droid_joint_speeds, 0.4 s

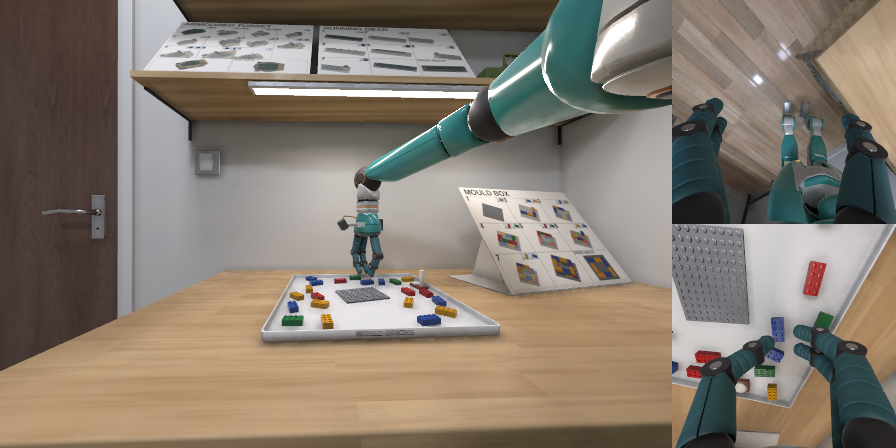R joints 122 96 -112 76 112 -74 21, 510 -545 42, 0 1 -100, 93 -36 0, 21, tips 0 -19 145, 12 18 147, -12 18 147. L joints 138 69 -84 103 -63 95 -26, 470 156 219, 0 0 -100, 0 -100 0, 126, tips 0 75 145, 12 -74 147, -12 -74 147. Torso joints 383. Base. Head -46 0. Camera 158 -65 160, 70 -72 0, -72 -70 0

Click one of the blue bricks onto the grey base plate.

[-0.02, 0.02, 0.00, 0.09, -0.02, 0.05, 0.05, 0.84, 0.000, 0.000, 0.000, 0.000, 0.000, 0.000, 0.000, 0.000, 0.000, 0.00, 0.00, 0.00, 0.00, 0.00, 0.00, 0.00, 0.00, 0.000, 0.000, 0.000, 0.000, 0.000, 0.000, 0.000, 0.000, 0.000, 0.000, 0.000, 0.000, 0.000, 0.00, 0.00]
